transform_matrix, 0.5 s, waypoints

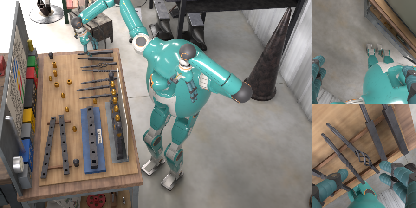R 130 -568 1003, -26 19 -95, -93 -30 19, 53, tips 0 -36 146, 12 34 147, -12 34 147. L 276 208 1275, 0 0 -100, 0 -100 0, 126, tips 0 75 145, 12 -74 147, -12 -74 147. Base. Camera 1304 800 2446, -55 -39 -73, -63 78 6
right matrix: 0.250 -0.933 -0.258 0.130 -0.933 -0.304 0.195 -0.568 -0.260 0.192 -0.946 1.003; gripper: 0.053; thumb: 0.000 -0.036 0.146; index: 0.012 0.034 0.147; middle: -0.012 0.034 0.147
left matrix: 1.000 0.000 -0.001 0.276 0.000 -1.000 -0.001 0.208 -0.001 0.001 -1.000 1.275; gripper: 0.126; thumb: 0.000 0.075 0.145; index: 0.012 -0.074 0.147; middle: -0.012 -0.074 0.147
base: 0.000 0.000 0.000

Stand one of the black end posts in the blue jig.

right matrix: 0.607 -0.768 -0.206 0.081 -0.734 -0.641 0.226 -0.603 -0.306 0.014 -0.952 0.943
